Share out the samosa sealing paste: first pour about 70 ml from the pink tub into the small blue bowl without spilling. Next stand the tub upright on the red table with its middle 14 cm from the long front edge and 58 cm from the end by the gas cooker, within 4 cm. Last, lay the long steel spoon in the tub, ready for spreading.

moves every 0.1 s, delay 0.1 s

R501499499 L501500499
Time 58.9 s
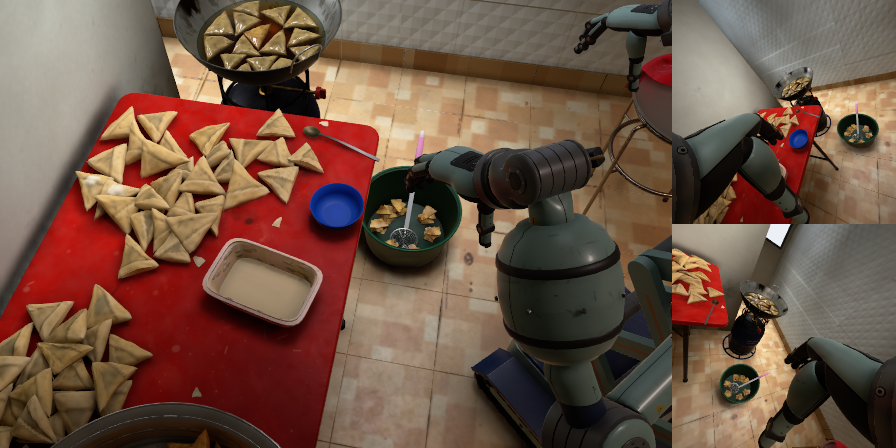C557 R619684447500600499444501583096t515488623i521606624m504606625r487607622e698642477 L542668361501600500556499417096t515512623i521394624m504394625r487393622e577677286

L501499499t500501499i500498499
Lt500508497i500491496m500495498r500498499
Lt499515492i500485492m500486492r500491495
Lt502520487i500479486m500484489r500485490
Lt501516487i500482485m500485488r500483488
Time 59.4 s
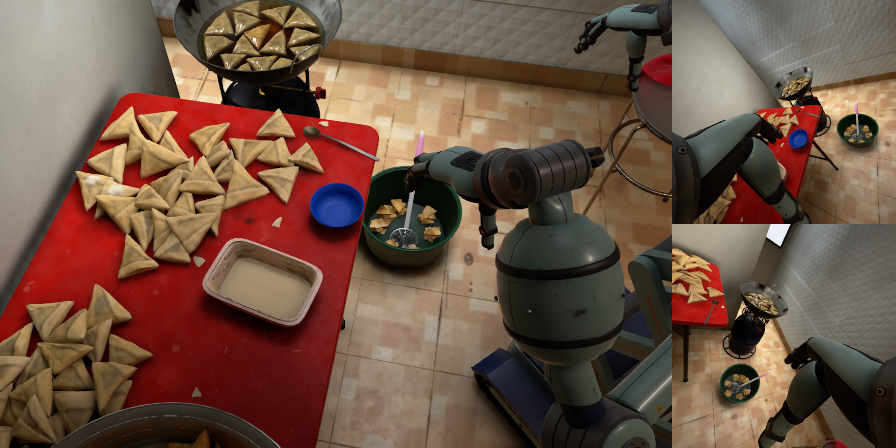C557 R619684447500600499444501583096t515488623i521606624m504606625r487607622e698642477 L542668361501600500556499417096t515519620i521389622m504388623r487390620e577677286

Lt499510490i500489489
Lt499506494m500492494r500492494
Lm500495496r500494495
Lt500499500i500501500m500498498r500497497
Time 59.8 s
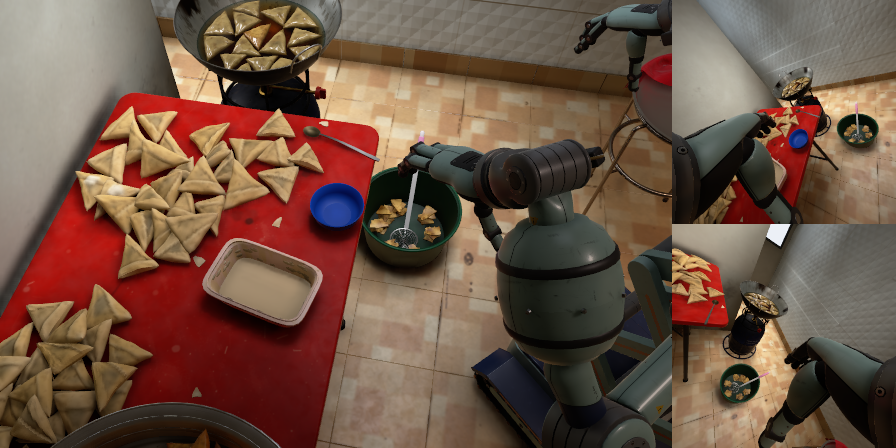C557 R619684447500600499444501583096t515488623i521606624m504606625r487607622e698642477 L542668361501600500556499417096t515536607i521371608m504373611r487373608e577677286

L498502499500498500500t500499501
L494507500501496500500
L487516501501492500500
L478524503502487500500
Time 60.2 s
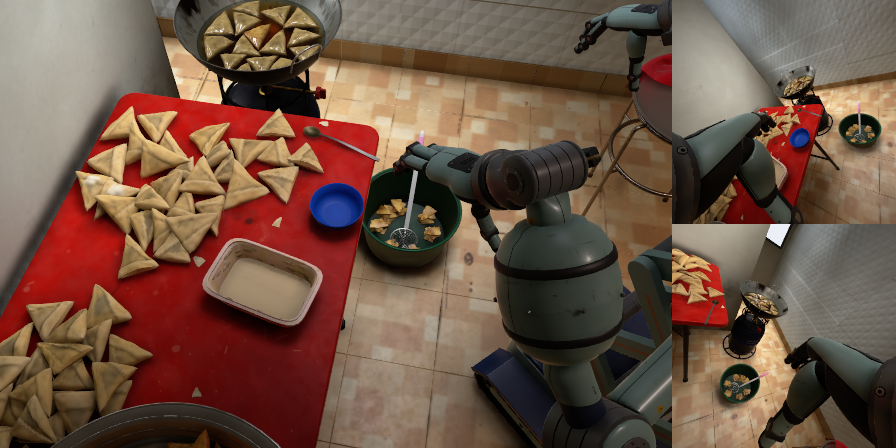C557 R619684447500600499444501583096t515488623i521606624m504606625r487607622e698642477 L540669361501600500559500419096t515535607i521372608m504371608r487370605e577678286

L470532504503482501500
L465539505503479501500
L463541506503477501500
L463540505503476501500e493500508
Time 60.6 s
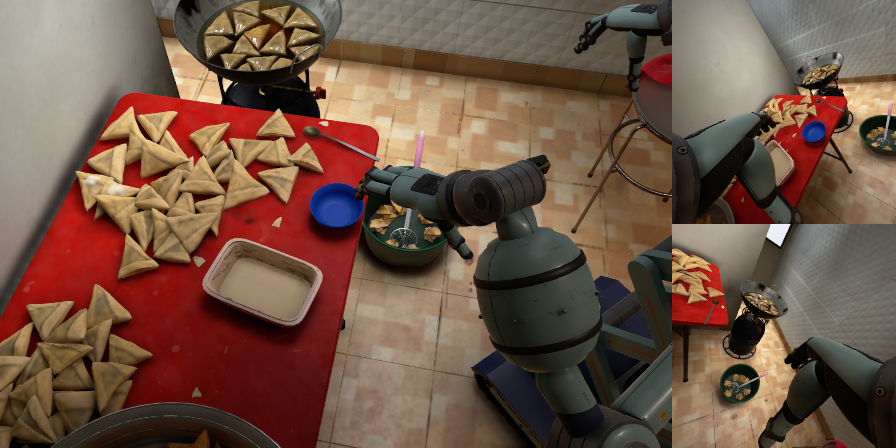C557 R619684447500600499444501583096t515488623i521606624m504606625r487607622e698642477 L528683363500600503576502435096t515535607i521372608m504371608r487370605e579681284

L464536505503476501500e489496512
L464531505504475501500e486490515
L465527505504474501500e484481516
L467521506503474501500e480476522
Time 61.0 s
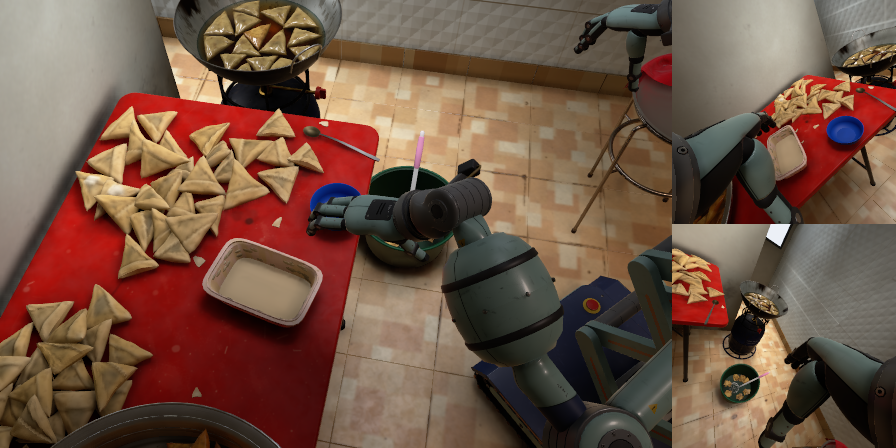C557 R619684447500600499444501583096t515488623i521606624m504606625r487607622e698642477 L513699366498600507594504466096t515535607i521372608m504371608r487370605e577681286

L468519506503473501500
L467516505504473502500
L468516504504473502500
L470515505503473501500
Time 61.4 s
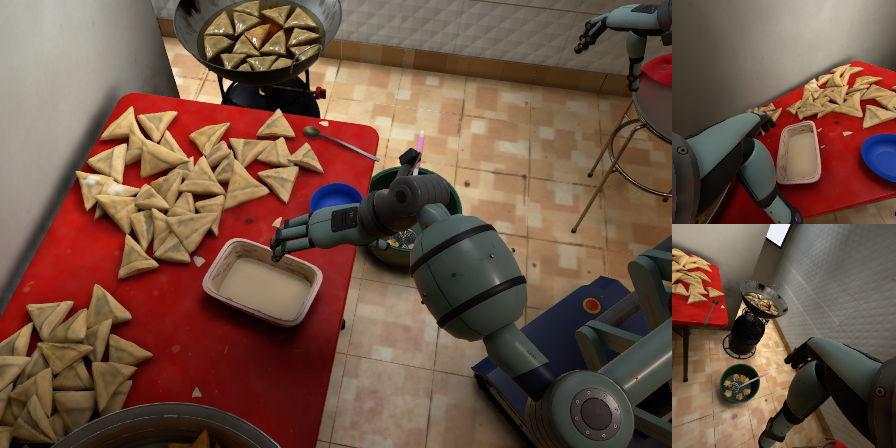C557 R619684447500600499444501583096t515488623i521606624m504606625r487607622e698642477 L498707369494599510600506505096t515535607i521372608m504371608r487370605e571674293

L473514505503473501500
R501500499 L476512504504474501500e481462548
L479510503504473500500e483462554
L480506502503473501500e486466558
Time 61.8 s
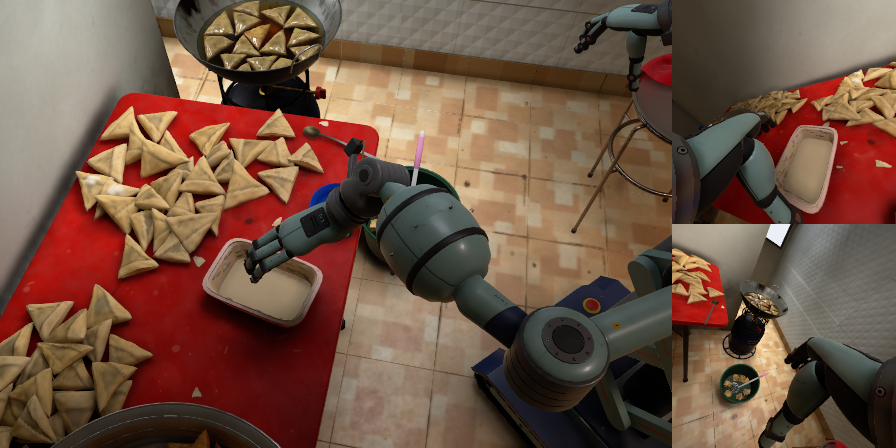C557 R619684447500600499444501583096t515488623i521606624m504606625r487607622e698642477 L486715371489599511590505543096t515535607i521372608m504371608r487370605e564662307

L482507502503473501500e488473563
L482507502503473501500e491480568
L483506502503475501500e493488570
L485505502502478500500e496501567
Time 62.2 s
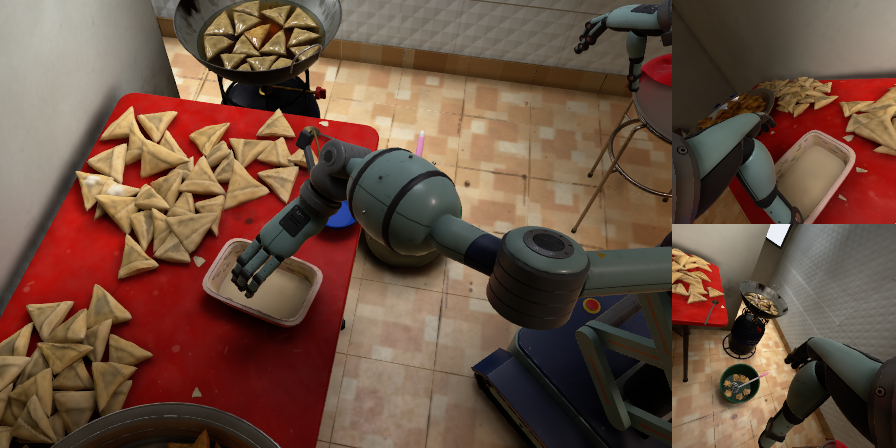C557 R619684447500600499444501583096t515488623i521606624m504606625r487607622e698642477 L476718372484598510566503575096t515535607i521372608m504371608r487370605e560650327

L490504501502483500500e498507557
L495503500501488500500e501510545
L498499498501494501500e499509532
L501498498
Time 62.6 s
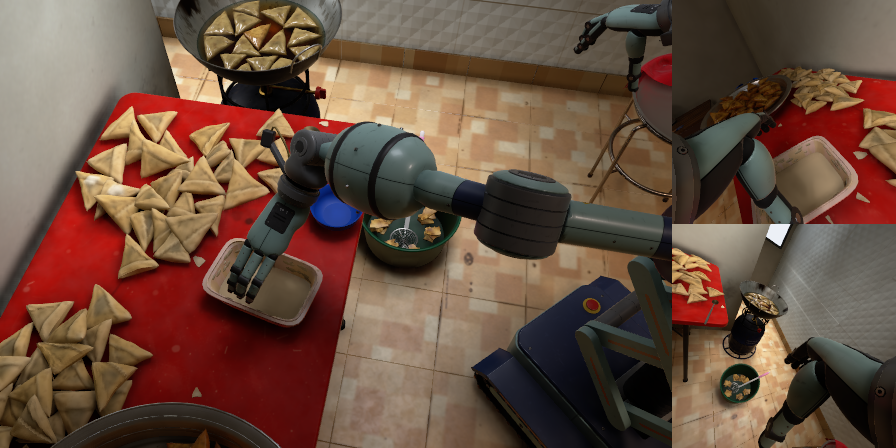C557 R619684447500600499444501583096t515488623i521606624m504606625r487607622e698642477 L471720374482598508545501590096t515535607i521372608m504371608r487370605e559649345

hold
hold
hold
hold
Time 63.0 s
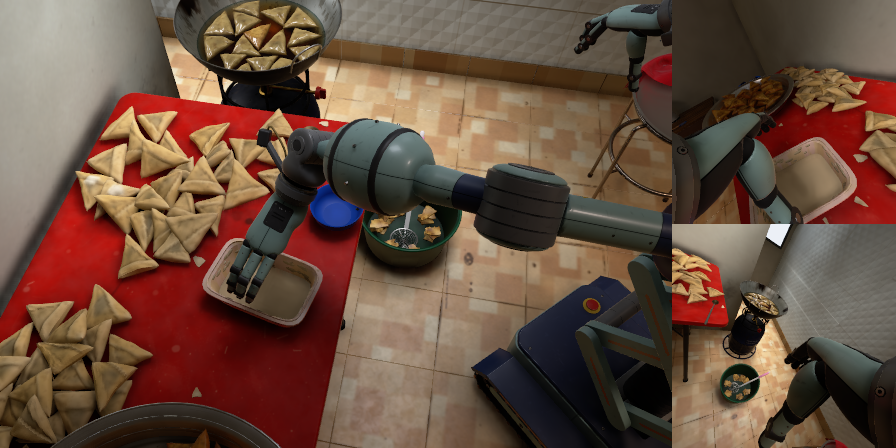C557 R619684447500600499444501583096t515488623i521606624m504606625r487607622e698642477 L470720374481598509543501590096t515535607i521372608m504371608r487370605e559649346

hold
L504498496
hold
hold
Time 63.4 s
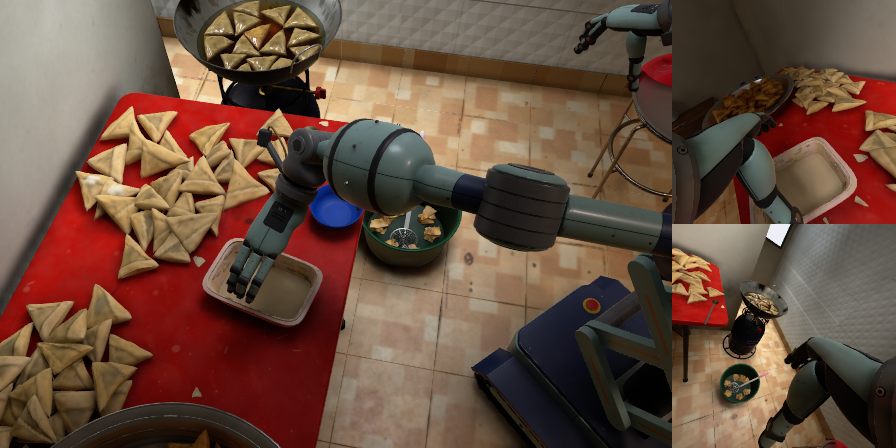C557 R619684447500600499444501583096t515488623i521606624m504606625r487607622e698642477 L470720374481598508543501590096t515535607i521372608m504371608r487370605e559649346

hold
R501500499 L502499498
R501505499e500511502 L502504498e499515517
R501513499e500519502 L502512498e500523517
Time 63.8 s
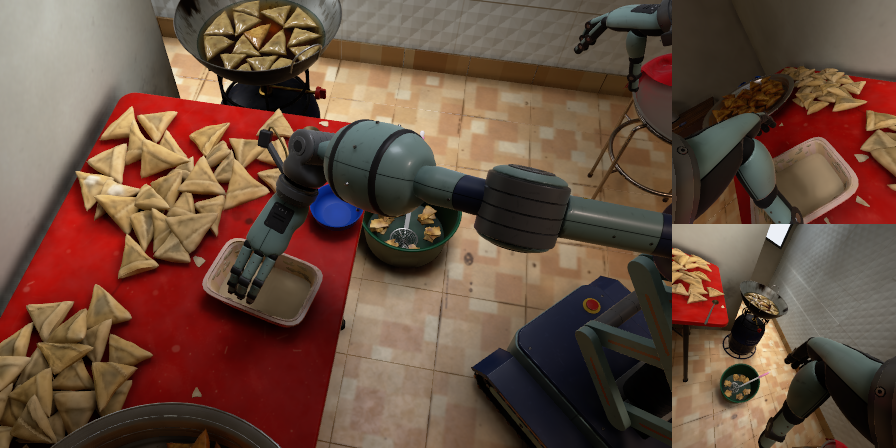C557 R619684447500600499444501583096t515488623i521606624m504606625r487607622e698642477 L471720374481598508543501590096t515535607i521372608m504371608r487370605e559649346

R501521498e500526502 L502520497e499530516
R500523499e500528502 L502522498e499531515
R500521499e500526502 L503520498e499530515
R501515499e500523501 L503514498e500527515
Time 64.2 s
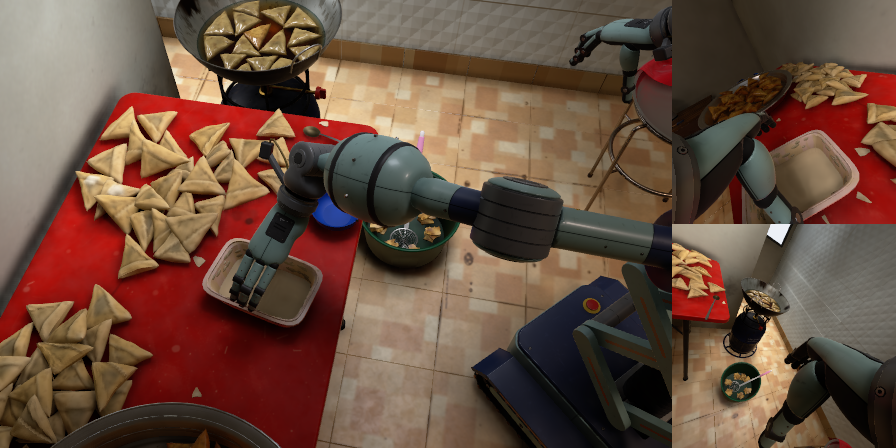C557 R619692447500600499444501583096t515488623i521606624m504606625r487607622e698650477 L470728374481598508543501590096t515535607i521372608m504371608r487370605e559657346

R501506498 L503505498
R501500498
hold
hold
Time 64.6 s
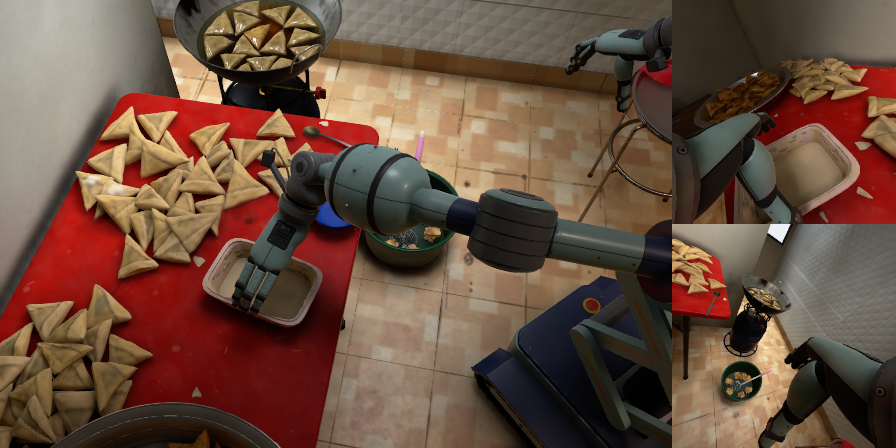C557 R619696447500600499444501583096t515488623i521606624m504606625r487607622e698654477 L470732374481598508543501590096t515535607i521372608m504371608r487370605e559661346

hold
L502500498
R501504499e500510502 L502503498e499514515
R501512499e500518502 L502511498e499522515
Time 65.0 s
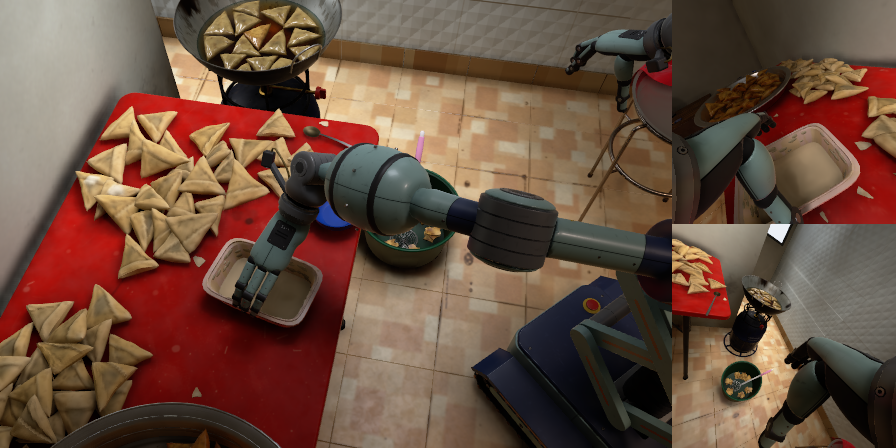C557 R619696447500600499444501583096t515488623i521606624m504606625r487607622e698654477 L470732374481598508543501590096t515535607i521372608m504371608r487370605e559661346

R501519499e500525502 L502518497e499529515
R500520499e500527502 L502520498e499530514
R501516499e500522502 L503515498e499526514
R501508498e500514502 L503507498
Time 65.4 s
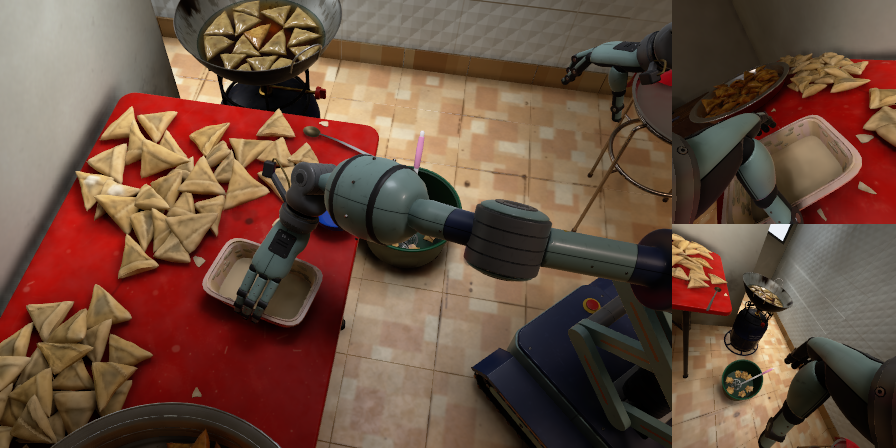C557 R619704447500600499444501583096t515488623i521606624m504606625r487607622e698662477 L470740374481598508543501590096t515535607i521372608m504371608r487370605e559668346

hold
hold
hold
hold
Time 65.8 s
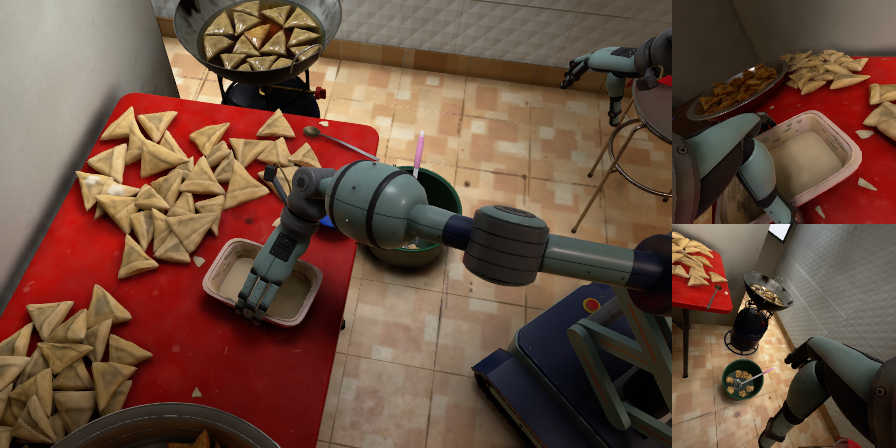C557 R619706447500600499444501583096t515488623i521606624m504606625r487607622e698664477 L470741374481598508543501590096t515535607i521372608m504371608r487370605e559671346

Lt500499501m500500501r500501501
Lt500496505i500503504m500504504r500504504
Lt500492506i500507506m500507506r500508507
Lt500490508i500510508m500510508r500510508
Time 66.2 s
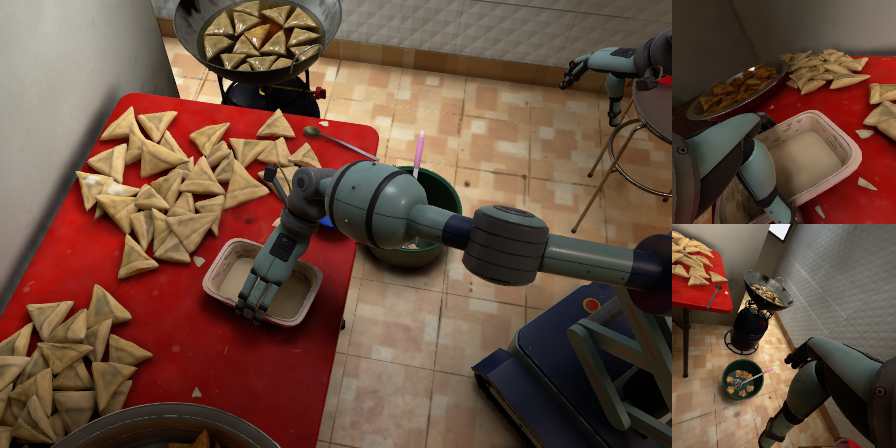C557 R619706447500600499444501583096t515488623i521606624m504606625r487607622e698664477 L470742374481598508543501590096t515534609i521372608m504371610r487371606e559671346

Lt500490506i500511508m500511508r500511508
Lt500493504i500499499m500511508r500511507
Lt500502500m500511507r501500500
Lt499508493m500511505r500498498
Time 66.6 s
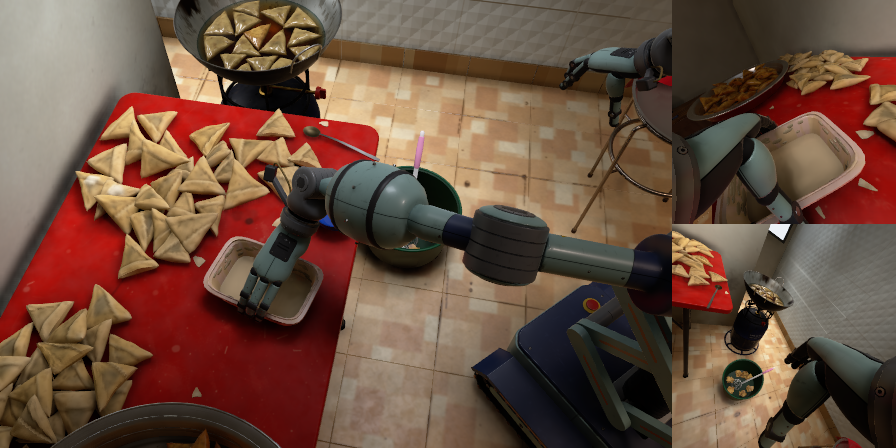C557 R619706447500600499444501583096t515488623i521606624m504606625r487607622e698664477 L470741373481598508543501590096t516525616i521380615m504384620r487383616e559670346

Lt499505496i500501501m500501500r500501500
Lt500491503i500506504r500502501
Lt501478511i500511506m500499499r500502501
Lt500482508i500510505m500506501r500502501
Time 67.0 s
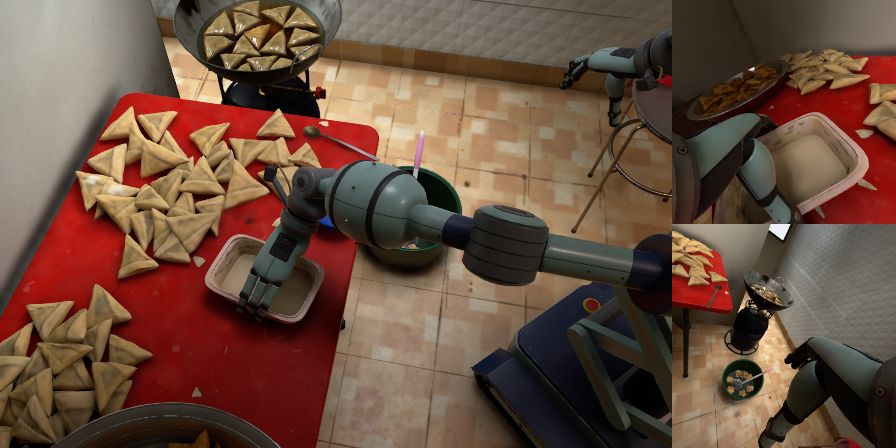C557 R619706447500600499444501583096t515488623i521606624m504606625r487607622e698664477 L470742374481598508543501590096t515529614i521379614m504389623r488383615e559671346

Lt500492503i500505502m500506501
Lt499492503i500508504m500510503r500503501
Lt499492503i499509504r500501501
Lt500490503i499509504m500509502
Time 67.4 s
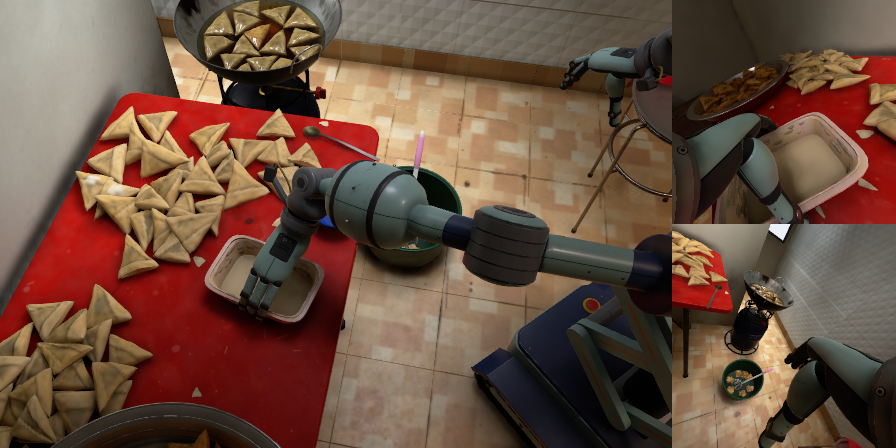C557 R619706447500600499444501583096t515488623i521606624m504606625r487607622e698664477 L470741374481598509543501590096t516517619i521385618m504391623r488385616e559670346

Lt500487503i499509504m500509502r500501500
Lt500485504i500510504m500510502r500502501
Lt500486504i500511504m500511502
Lt500486504i500513505m500512502
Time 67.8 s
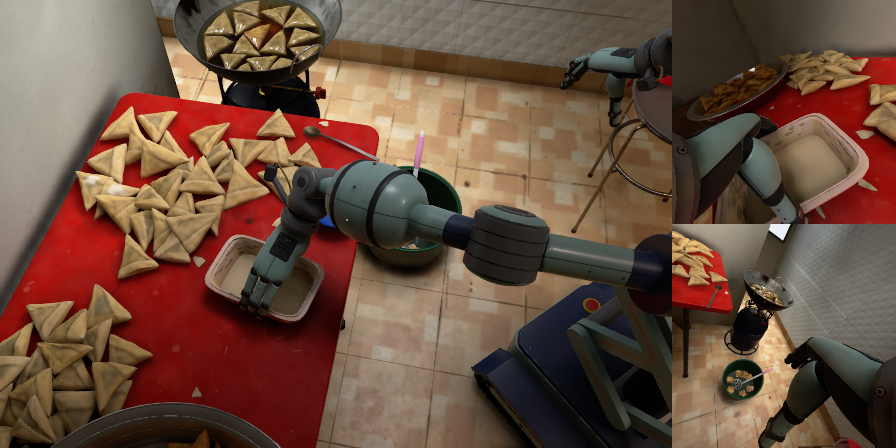C557 R619706447500600499444501583096t515488623i521606624m504606625r487607622e698664477 L470741374481598508543501590096t515514620i521387619m504392624r488387617e559670346

Lt500484504r500502501
Lt500482504
L502499498t500481504i499514505m500512502r500502501
L502497498t500481504i499515505m500513502r500502501
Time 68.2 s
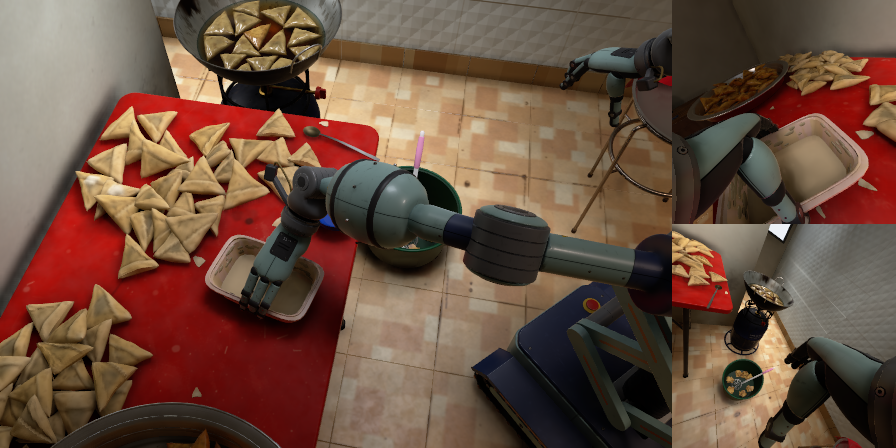C557 R619706447500600499444501583096t515488623i521606624m504606625r487607622e698664477 L471741374481598508543501590096t516514621i521387619m504393625r488388618e559670346

L502493498
L502487497t499480503m500514501r500503501
L502478497
L503470497
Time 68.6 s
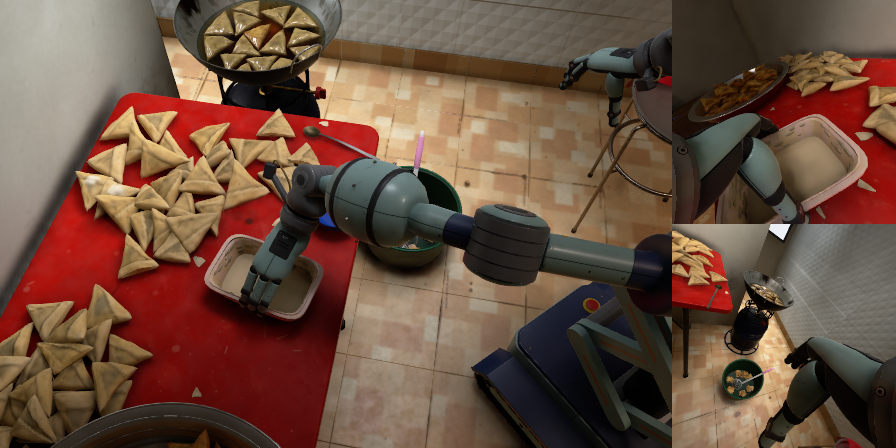C557 R619706447500600499444501583096t515488623i521606624m504606625r487607622e698664477 L470739374481598508543501590096t516513622i521387620m503393625r488389619e559669346

L503467498
L503470498
L502477498t497483502m501515501r500503501
L502485498
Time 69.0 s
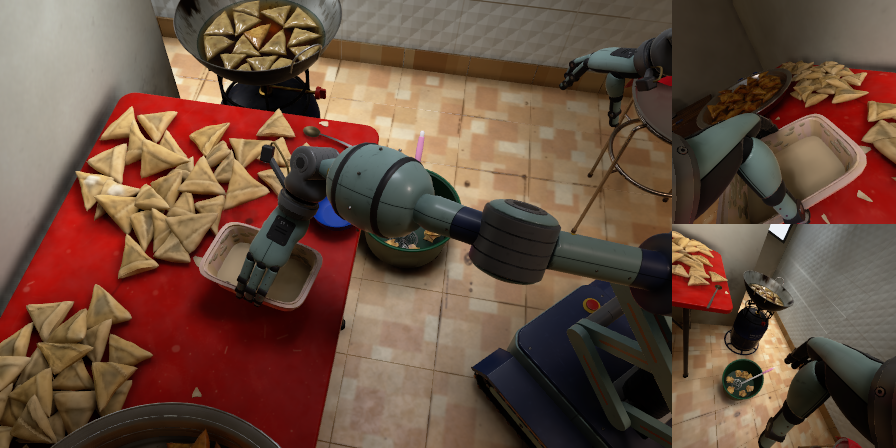C557 R619706447500600499444501583096t515488623i521606624m504606625r487607622e698664477 L471727373481598508543501590096t517511622i520387619m503392625r488389619e561665344

L503492498
Lt496484502i500516505r500504502
hold
Lt495485502
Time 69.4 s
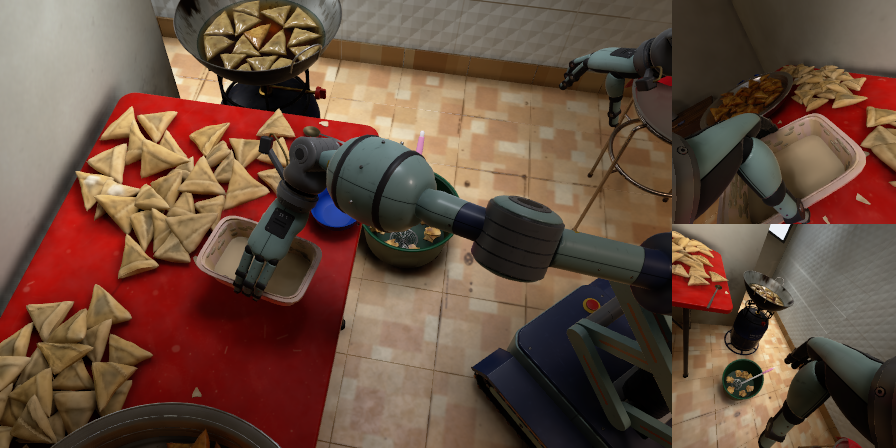C557 R619706447500600499444501583096t515488623i521606624m504606625r487607622e698664477 L471724374481598509543500590096t517510622i520386619m503392625r488389619e561663344

Lr500506502
L505497497500502500500t494486502i501515505m502516502
L508496497500505500500
L515495497499510501500
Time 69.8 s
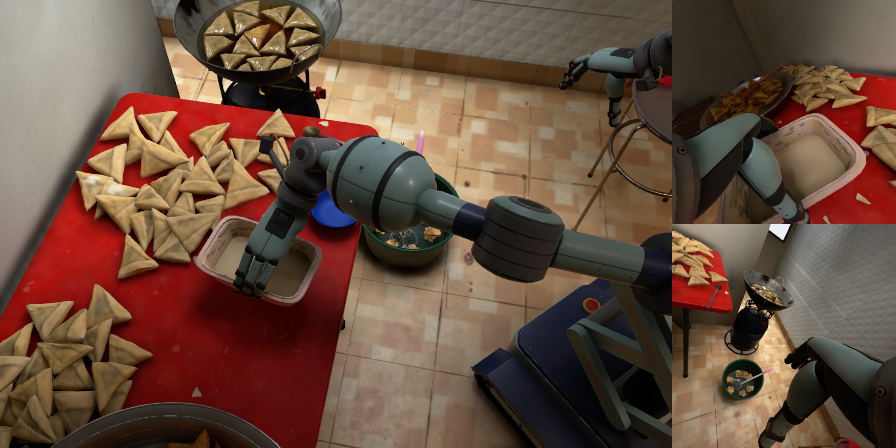C557 R619706447500600499444501583096t515488623i521606624m504606625r487607622e698664477 L471724374481598509544501590096t516512622i521387619m504392625r487389619e561663343

L523494497499515501500t496486501i500514504m501515501
L530493496500521501500
L535493495500526501500
L539493494499528501500
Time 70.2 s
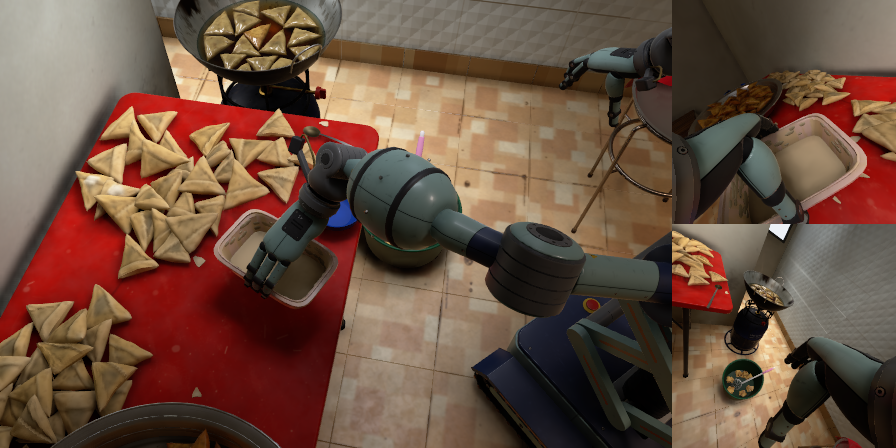C557 R619706447500600499444501583096t515488623i521606624m504606625r487607622e698664477 L479722374482598512562502578096t515511622i521388619m504392625r488390619e563659328

L540493494499528501500e507533448
L537493494499527500500t496489501r500506502e503562454
L533494494500526500500e502575469
L530495496500526500500e505572483
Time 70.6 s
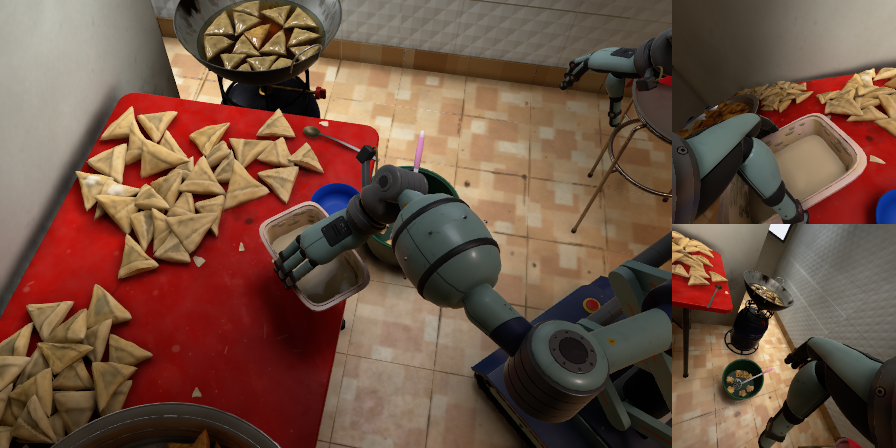C557 R619706447500600499444501583096t515488623i521606624m504606625r487607622e698664477 L495720373487598517589504546096t515511622i521388619m504392625r488390619e567677302

L529496497500528500500e508558492
L528498495499529500500i500513504r500507503e510540494
L527497497499530500500e509529496
L526496498500530500500e508521498
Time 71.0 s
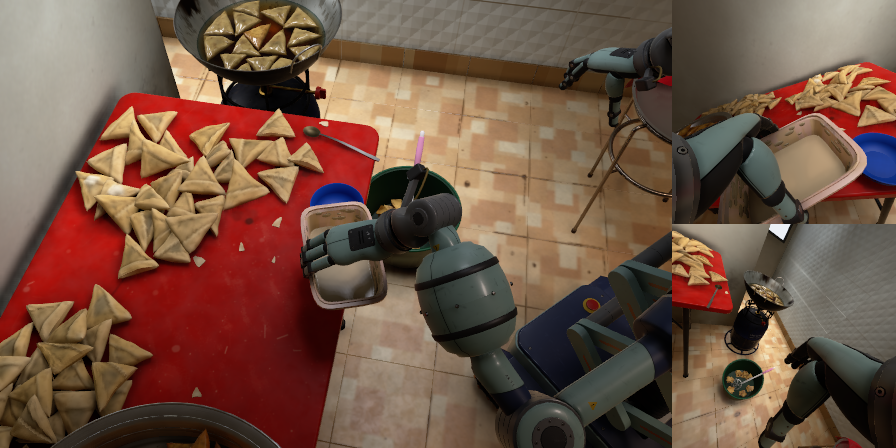C557 R619706447500600499444501583096t515488623i521606624m504606625r487607622e698664477 L507719373494598521600504508096t515511622i521388619m504392625r488390619e571710297

L526497498500529500500r500509503e507516498
L524497499499529500500
L521497500498530500500
L515495504497529500500
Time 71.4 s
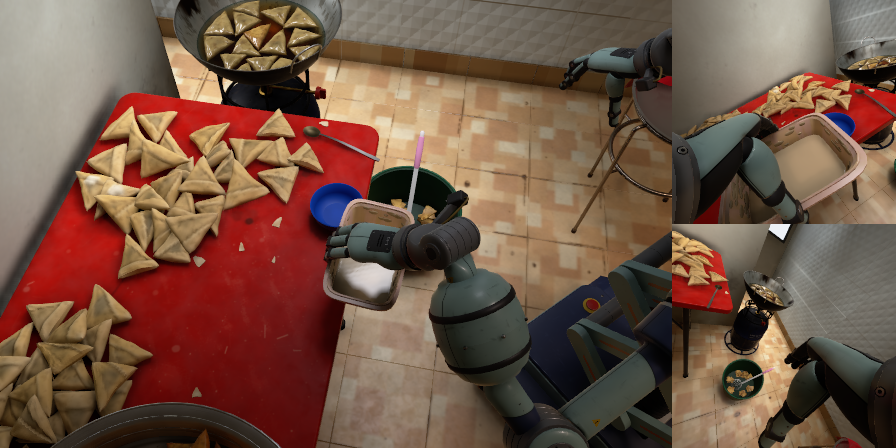C557 R619706447500600499444501583096t515488623i521606624m504606625r487607622e698664477 L518719373503598521594505465096t515511622i521388619m504393625r488390620e576721295

L507494508496529500500t497489501i500512504m500514501r501510503
L500493513494528501500
L494492517492528502500
L491491518490527502500
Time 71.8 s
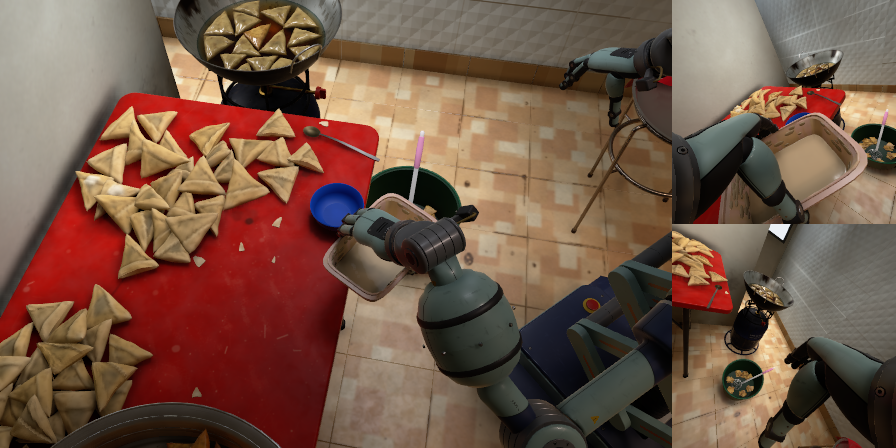C557 R619706447500600499444501583096t515488623i521606624m504606625r487607622e698664477 L521717376510599512570502429096t516511622i521388619m504393625r488391620e573715296

L490491515490526502500
L489491514491525504500e490406515
L488491517491524506500
L489491522490524508500
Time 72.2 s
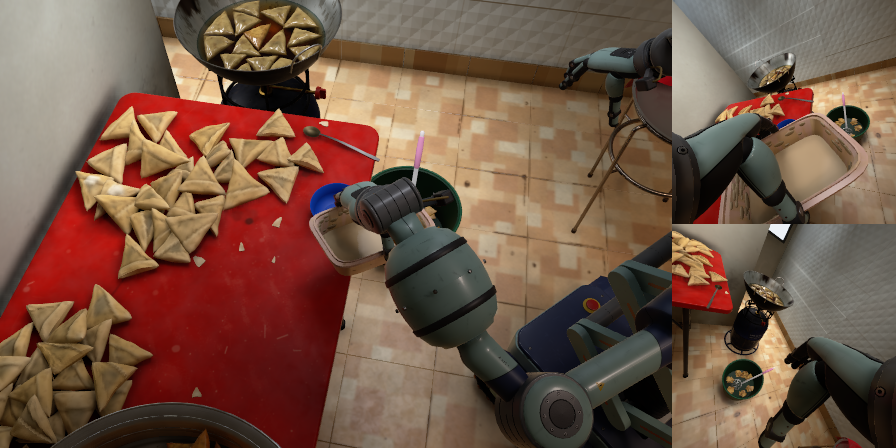C557 R619706447500600499444501583096t515488623i521606624m504606625r487607622e698664477 L516714383508599494538491408096t516512621i521389620m504394625r488392620e568687299

L490491523490524511500
L491493523489525513500
L491493522489525514500
L491493521489524515500
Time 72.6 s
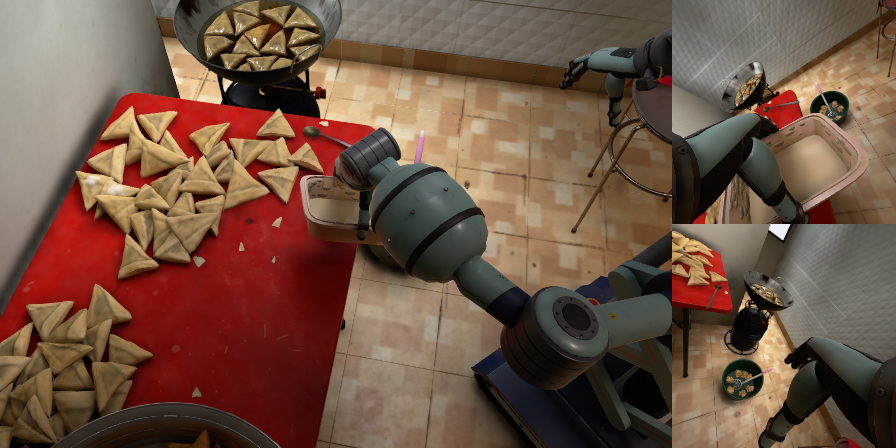C557 R619706447500600499444501583096t515488623i521606624m504606625r487607622e698664477 L510710392489597479505479402096t516512621i521389620m504394625r488392620e566663313

L490493520490522516500
L488493520491522518500
L487495520492521519500i500510503r501507503
L486496521494520521500
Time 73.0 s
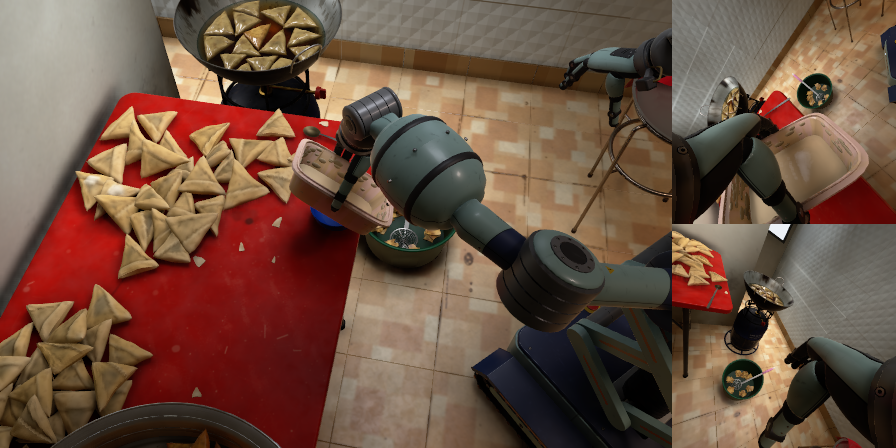C557 R619706447500600499444501583096t515488623i521606624m504606625r487607622e698664477 L503708401459587473480463409096t516512621i521389620m504394625r488392620e565656326

L486497521495519523500
L487497520496518524500t495488502i500509503r501511503
L491497516498516524500
L497497512499514524500
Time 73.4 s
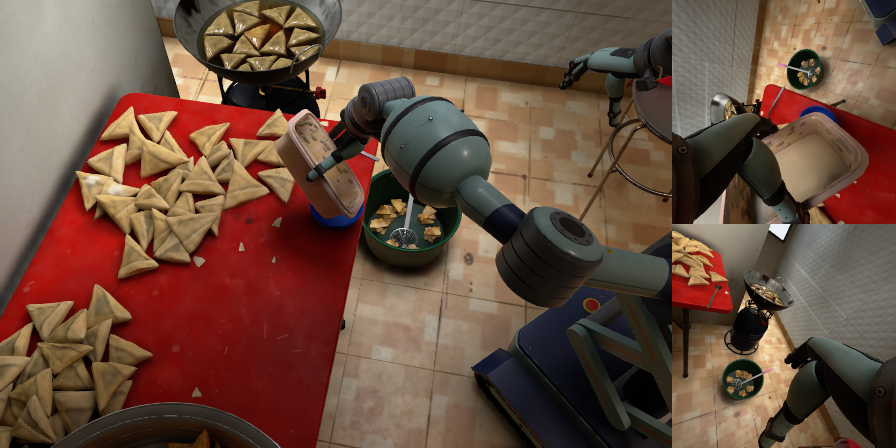C557 R619706447500600499444501583096t515488623i521606624m504606625r487607622e698664477 L495706411428567483470447421096t516512621i521389620m504394625r488391621e565653332

L506497507499512524500e500500498
L513497503500510524500e501499495
L518498499502507523500e500502493
L520499497502505522500
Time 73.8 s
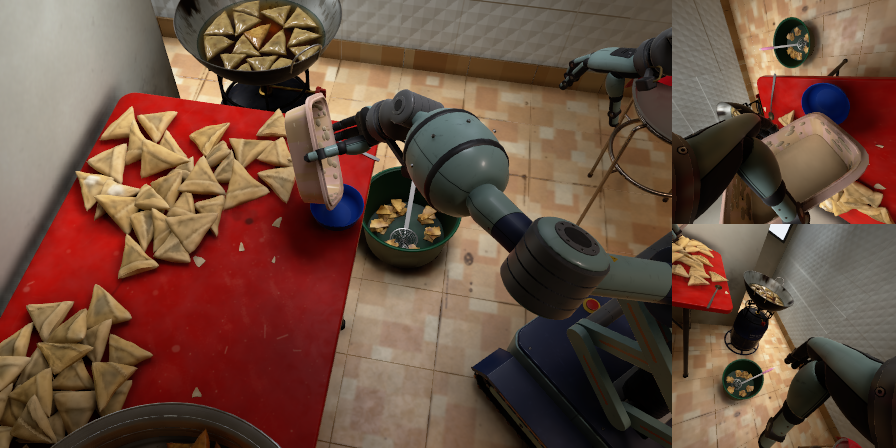C557 R619706447500600499444501583096t515488623i521606624m504606625r487607622e698664477 L495705417407537497477436427096t516513621i521389620m504394625r488392621e566653327

R501499499 L519500496502503520500
L515499497502501518500
L511499497502500513500
L507498498501501508500
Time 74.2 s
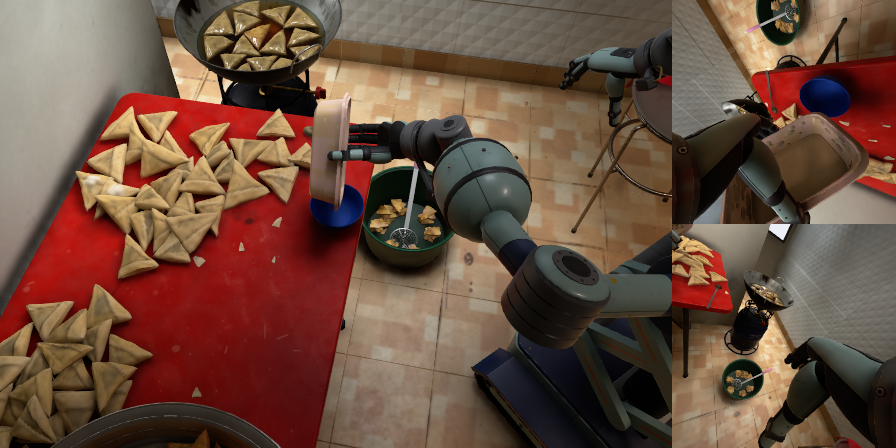C557 R619706447500600499444501583096t515488623i521606624m504606625r487607622e698664477 L503704416400509502493434425096t516513621i521389620m504394625r488392621e566657321

L504498498501501504500
L502498497500500502500
hold
L500498498
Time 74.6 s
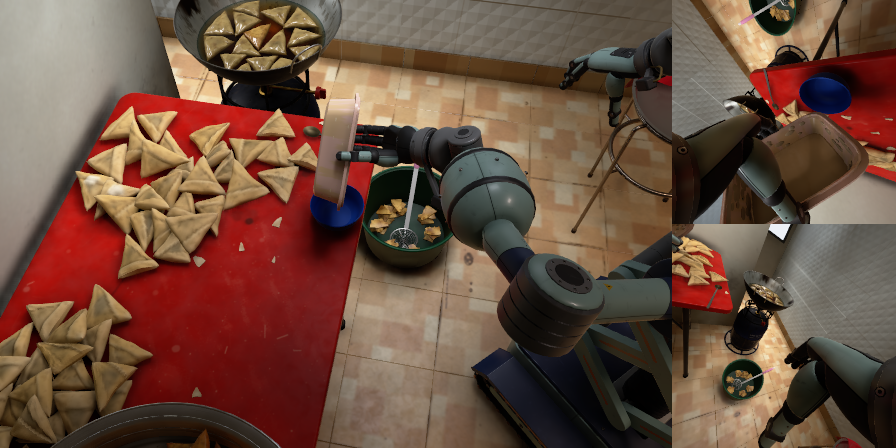C557 R619706447500600499444501583096t515488623i521606624m504606625r487607622e698664477 L504704416400502503497434425096t516513621i521389620m504394625r488392621e565660320

hold
hold
hold
L500497497
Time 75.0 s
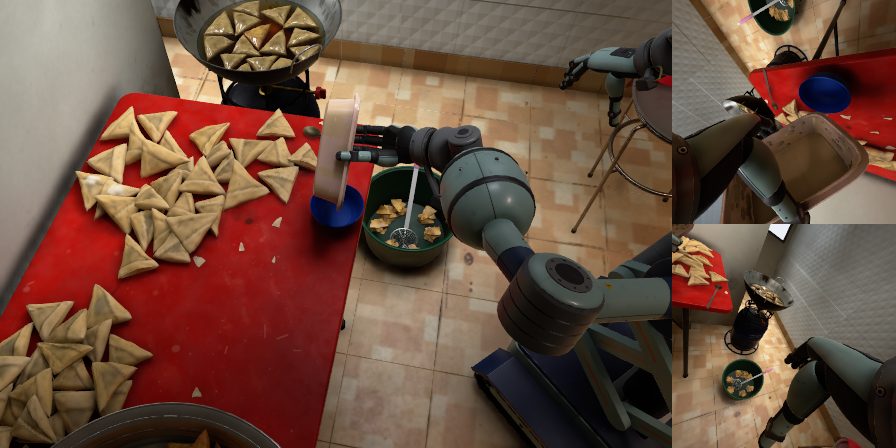C557 R619706447500600499444501583096t515488623i521606624m504606625r487607622e698664477 L504704416400502502497434425096t516513621i521389620m504394625r488392621e565659320

hold
hold
hold
hold
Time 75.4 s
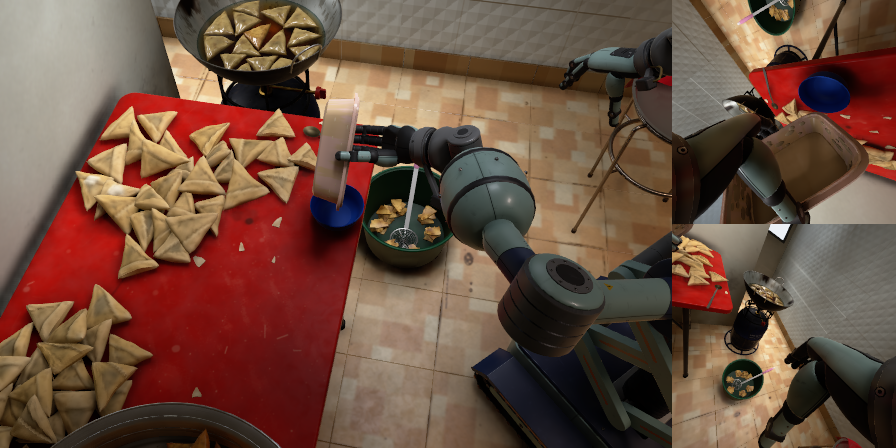C557 R619706447500600499444501583096t515488623i521606624m504606625r487607622e698664477 L504703416400502503497434425096t516513621i521389620m504394625r488392621e565659319

hold
L496498498499500494500
L493488499499500492500
L503437498501500504500i501508503m499513501r501509503
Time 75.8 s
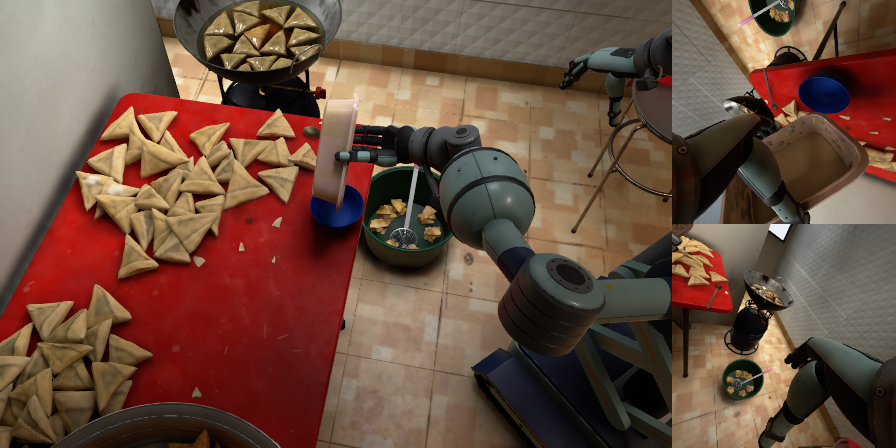C557 R619706447500600499444501583096t515488623i521606624m504606625r487607622e698664477 L503704416400505503495434425096t516513621i521389620m504394625r488392621e565659320

L517387496503500519500
L512439496502499511500
L494550499499499490500e488512521
L485578500497499485500
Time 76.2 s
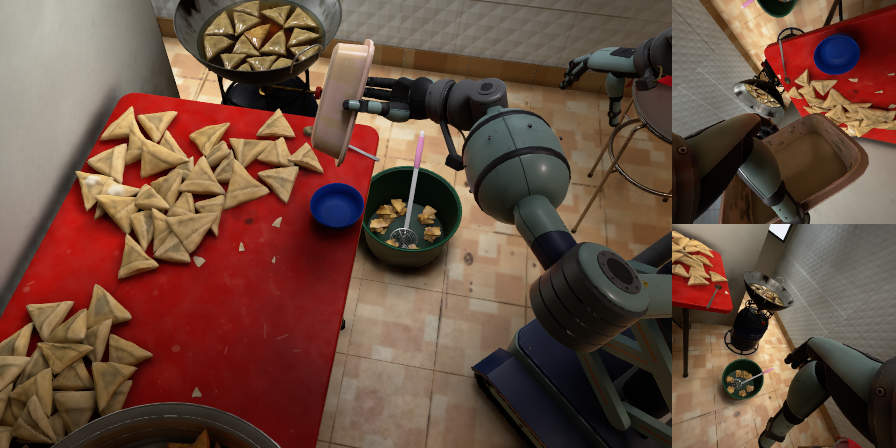C557 R619705447500600499444501583096t515488623i521606624m504606625r487607622e698664477 L507675416400493503502435424096t516513621i521389620m504394626r488391621e571648317

L499486498500500504500
L516414496503501517500
L511478496501500503500t494487502r501511503
L490579498498499484500e483519526
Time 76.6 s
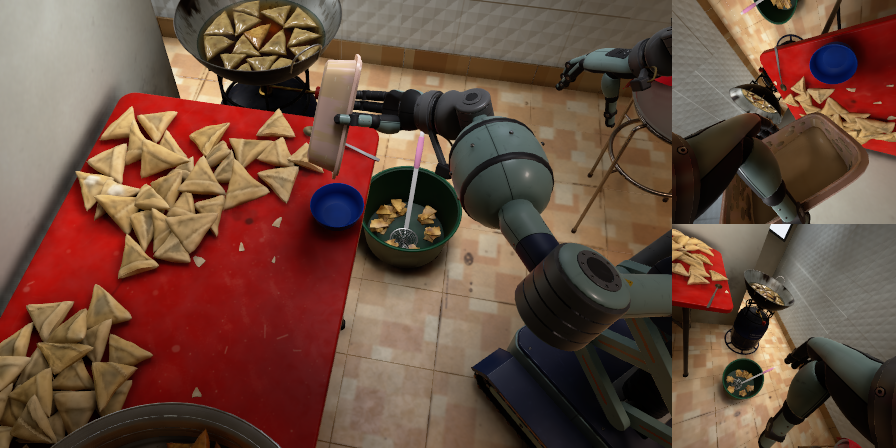C557 R618706447501600499444501583096t515488623i521606624m504606625r487607622e698664477 L505677416400494503502435424096t516513621i521389620m504394626r488392621e571649316

L486553499498499491500e488513518
L505444498501500512500e508483502
L517425497
L505521496500500495500
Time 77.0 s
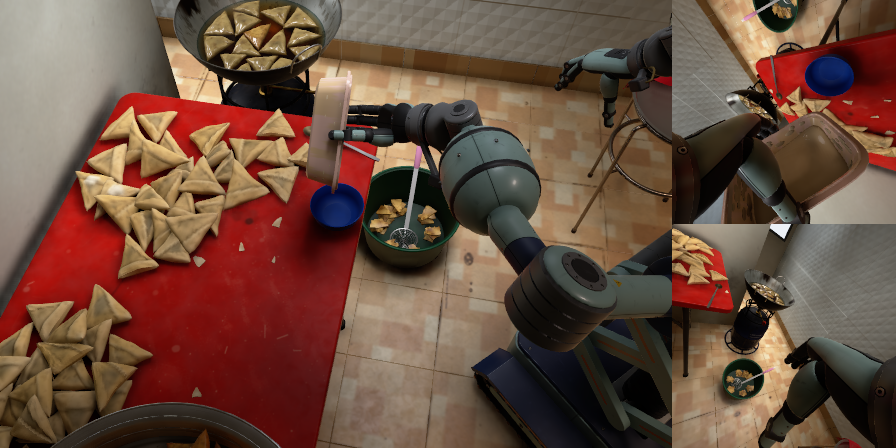C557 R617707448501600499444502583096t515488623i521606624m504606625r487607622e698664477 L502684417400498502499434425096t516513621i521389620m504394626r488392621e570651317

L485584498498499484500
L490514499499499498500
L512421498502500516500e513476500
L515455497502501508500e504489506
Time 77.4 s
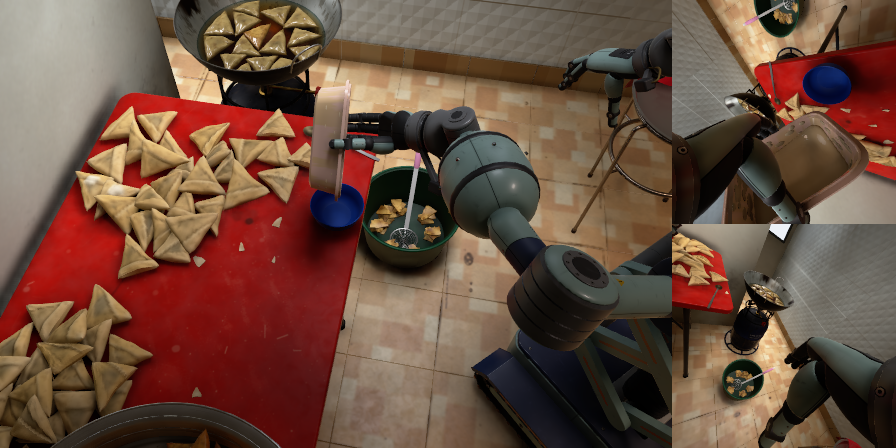C557 R617707447501600499444501583096t515488623i521606624m504606625r487607622e698664477 L501693416400504502496434425096t516513621i521389620m504394626r488392621e568653319

L496563496498500487500e485516523
L485568498497499487500
L499467498501500507500
L516419499503501516500
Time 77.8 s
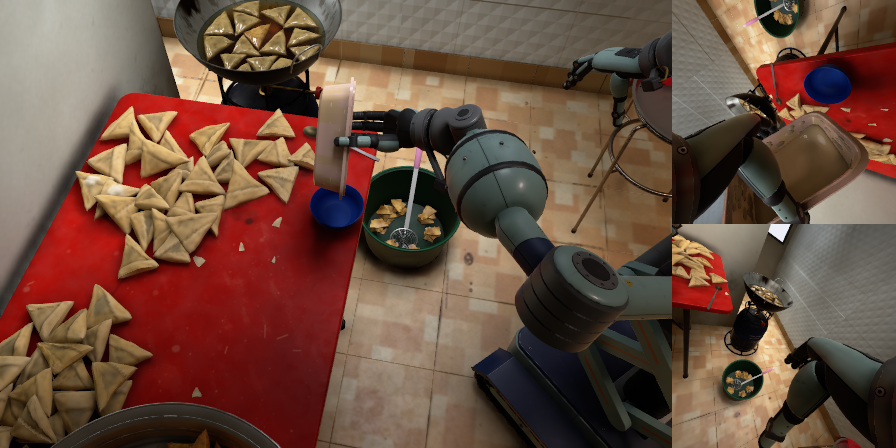C557 R618706446500600499444501583096t515488623i521606624m504606625r487607622e698664477 L502695415400506502495434425096t516513621i521389620m504394626r488392621e568654319

L509497496500500500500
L489582496497499484500e483519526
L488535498499499494500e492507515
L508430499502500514500e511479501
